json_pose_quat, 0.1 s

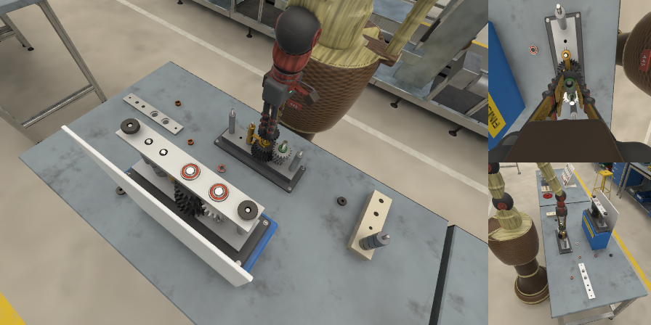R 426 15 183, 0 0 -100, -100 9 0, 25. Base. Camera 839 164 675, -46 -24 -86, -58 81 8
{"arm": {"position": [0.426, 0.015, 0.183], "rotation": [0.001, 0.676, -0.737, 0.000], "gripper": 0.025}, "base": [0.000, 0.000, 0.000]}

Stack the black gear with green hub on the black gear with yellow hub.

{"arm": {"position": [0.427, 0.015, 0.178], "gripper": 0.000}}
